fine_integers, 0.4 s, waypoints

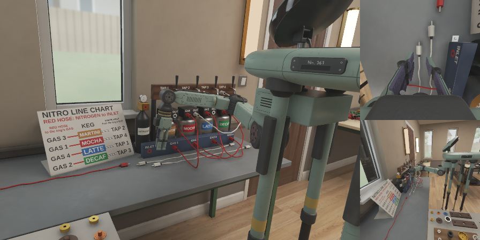R 667 232 853, 0 14 -99, 100 -1 0, 29. Base. Camera -318 703 1271, 83 -49 -25, -50 -87 5
66736,23201,85276,-21604,-21415,-1461,2928,0,0,0

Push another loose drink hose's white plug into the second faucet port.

66369,23464,76008,-21464,-21536,-1442,2927,21,0,1
